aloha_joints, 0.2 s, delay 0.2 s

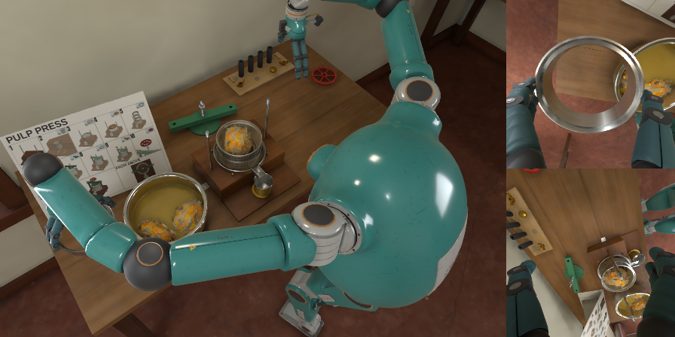R joints 106 76 -60 105 109 -105 -89, 442 -238 344, 0 1 -100, -84 54 0, 126, tips 0 -88 137, 12 87 139, -12 87 139. L joints 94 81 -72 64 -82 94 -92, 542 501 244, 0 1 -100, -12 -99 -1, 126, tips 0 80 143, 12 -81 142, -12 -82 142. Torso joints 453. Base. Camera -33 570 1104, 34 -45 -83, -78 -62 2
[1.642, 1.410, -1.263, 1.111, -1.430, 1.636, -1.605, 1.00, 0.000, 0.080, 0.143, 0.012, -0.081, 0.142, -0.012, -0.082, 0.142, 1.843, 1.319, -1.054, 1.839, 1.908, -1.829, -1.558, 1.00, 0.000, -0.088, 0.137, 0.012, 0.087, 0.139, -0.012, 0.087, 0.139, 0.453, 0.000, 0.000, 0.000]

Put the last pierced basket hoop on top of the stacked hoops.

[1.888, 1.282, -1.281, 0.917, -1.456, 1.847, -1.513, 1.00, 0.000, 0.057, 0.150, 0.012, -0.064, 0.149, -0.012, -0.064, 0.148, 1.838, 1.318, -1.056, 1.839, 1.906, -1.825, -1.560, 1.00, 0.000, -0.087, 0.137, 0.012, 0.088, 0.139, -0.012, 0.087, 0.139, 0.454, 0.000, 0.000, 0.000]
